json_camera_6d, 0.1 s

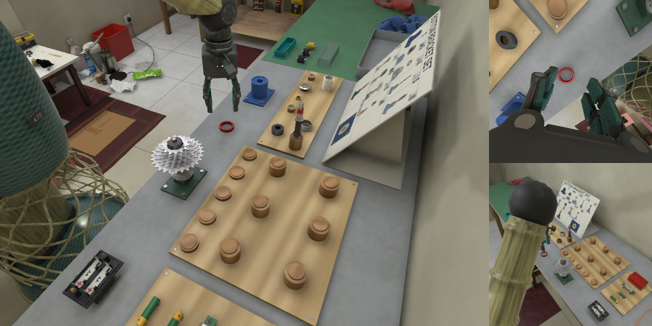R -59 -163 777, -1 68 73, -100 6 -7, 55. Camera 546, -1 -68 -73
{"arm": {"position": [-0.059, -0.163, 0.777], "rotation": [0.090, 0.726, -0.682, -0.996, 0.062, -0.065], "gripper": 0.055}}

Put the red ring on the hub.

{"arm": {"position": [-0.054, -0.149, 0.806], "rotation": [0.090, 0.730, -0.677, -0.996, 0.068, -0.058], "gripper": 0.055}}
